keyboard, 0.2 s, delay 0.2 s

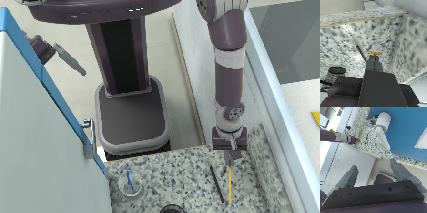R -227 622 366, 61 73 -30, -71 33 -63, 94. L 211 890 262, 16 91 -37, 97 -20 -9, 5. Camera 964, 0 89 45, 100 0 0

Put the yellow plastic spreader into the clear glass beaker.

L> a9 r7 s3 i2 e6 l5 x5
